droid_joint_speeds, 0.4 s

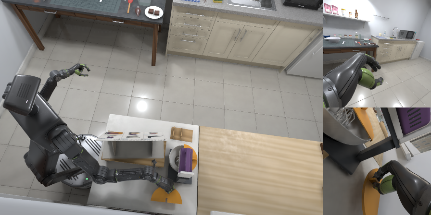R joints 2 39 43 78 0 -62 4, 306 -776 874, -20 -38 -90, 64 -75 18, 3, tips 15 36 124, 23 54 125, 6 54 125, -10 41 57, -22 41 51. L joints -9 12 13 135 24 -57 43, 453 240 983, 58 -52 -63, -80 -53 -29, 26, tips 15 -26 124, 24 -67 125, 7 -67 126, -10 -40 66, -21 -39 60. Torso joints 451. Base. Camera 105 -762 2295, 37 27 -89, 70 -71 8

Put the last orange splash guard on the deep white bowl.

[-0.03, 0.00, 0.02, 0.06, 0.01, -0.04, -0.01, 1.00, -0.002, 0.001, -0.002, 0.000, 0.000, 0.000, 0.000, 0.000, 0.000, -0.002, 0.003, -0.002, -0.001, 0.003, -0.003, 0.00, 0.00, 0.00, 0.00, 0.00, 0.00, 0.00, 0.72, 0.000, 0.000, 0.000, 0.000, 0.000, 0.000, 0.000, 0.000, 0.000, 0.000, 0.000, 0.000, 0.000, 0.000, 0.000, 0.000, 0.000, 0.000, 0.000]
